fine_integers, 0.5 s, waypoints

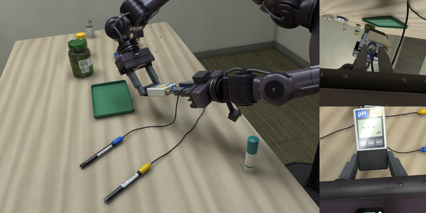R 471 -470 88, 13 69 -71, 99 -9 9, 54. L 466 -355 123, -6 -94 -34, 99 0 -17, 20. Camera 1073 128 565, -62 -57 -54, -66 75 -5
47055,-47001,8823,-18525,-17512,-8497,5442,46588,-35531,12259,14041,15779,-11701,1990

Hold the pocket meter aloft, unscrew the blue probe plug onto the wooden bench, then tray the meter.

47048,-47007,8848,-18508,-17499,-8516,4447,46593,-35565,12259,13409,16550,-12218,0
